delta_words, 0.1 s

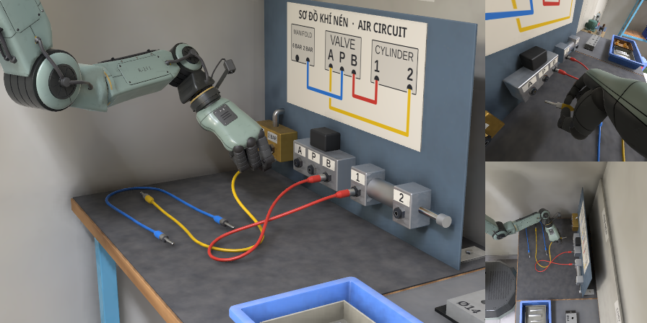R 23 474 1505, 29 91 29, 56 8 -82, 1, tips 23 41 129, 25 67 131, 8 54 75, -14 52 67. Base. Camera 556, 0 29 96, 100 2 0

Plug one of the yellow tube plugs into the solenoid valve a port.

R right 12 down 7 away 5 cw 7 tipleft 1 close 1t501506497i501494497m500500500r500500500 B500500500
